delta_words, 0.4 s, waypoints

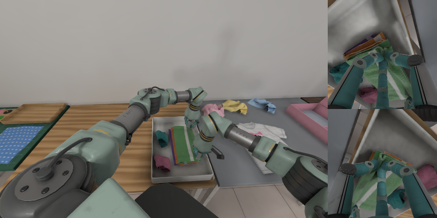R 173 584 337, -8 100 0, -99 -8 -8, 2, tips 0 -17 145, 6 2 145, -4 0 146. L 158 585 538, -8 100 -1, 99 8 9, 2, tips 0 15 146, 4 -2 147, -6 -2 146. Base. Head 37 39. Camera 1441, 0 63 77, 100 0 0

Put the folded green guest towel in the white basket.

R left 7 down 3 near 1 ccw 1 tipleft 5 open 7t500515492i479490485m521490484 L left 7 down 3 tipleft 4 open 8t500484492i478513483m521511484 B500500500 E500500
